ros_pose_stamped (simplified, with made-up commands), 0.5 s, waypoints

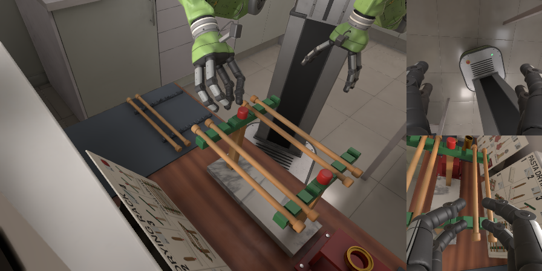R 679 -70 283, 46 63 -62, 89 -35 31, 22, tips 18 -19 147, 18 19 147, -18 19 146, -18 -19 147. L 301 95 214, 6 -13 -99, -30 -95 10, 126, tips 18 74 147, 18 -74 147, -18 -74 147, -18 74 147. Base. Camera 1111 96 652, -62 -31 -72, -50 87 5
right_pose: {position: {x: 0.6792, y: -0.0699, z: 0.2831}, orientation: {x: -0.706, y: -0.561, z: -0.418, w: 0.114}}
right_gripper: {position: 0.0216}
right_thumb: {thumb_x: 0.0183, thumb_y: -0.0188, thumb_z: 0.1468}
right_index: {index_x: 0.0184, index_y: 0.0187, index_z: 0.1468}
right_middle: {middle_x: -0.0184, middle_y: 0.0187, middle_z: 0.1464}
right_ring: {ring_x: -0.0184, ring_y: -0.0192, ring_z: 0.1466}
left_pose: {position: {x: 0.3008, y: 0.0951, z: 0.2137}, orientation: {x: 0.986, y: -0.152, z: 0.042, w: 0.057}}
left_gripper: {position: 0.1261}
left_thumb: {thumb_x: 0.0184, thumb_y: 0.0740, thumb_z: 0.1466}
left_index: {index_x: 0.0184, index_y: -0.0741, index_z: 0.1465}
left_middle: {middle_x: -0.0184, middle_y: -0.0741, middle_z: 0.1465}
left_ring: {ring_x: -0.0184, ring_y: 0.0741, ring_z: 0.1465}
base: {forward: 0.0000, left: 0.0000, turn_left: 0.000}

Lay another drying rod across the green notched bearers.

right_pose: {position: {x: 0.6082, y: -0.2408, z: 0.2353}, orientation: {x: -0.696, y: -0.570, z: -0.419, w: 0.120}}
right_gripper: {position: 0.0213}
right_thumb: {thumb_x: 0.0183, thumb_y: -0.0191, thumb_z: 0.1470}
right_index: {index_x: 0.0184, index_y: 0.0187, index_z: 0.1471}
right_middle: {middle_x: -0.0184, middle_y: 0.0192, middle_z: 0.1468}
right_ring: {ring_x: -0.0184, ring_y: -0.0191, ring_z: 0.1470}
left_pose: {position: {x: 0.3007, y: 0.0952, z: 0.2135}, orientation: {x: 0.986, y: -0.152, z: 0.042, w: 0.057}}
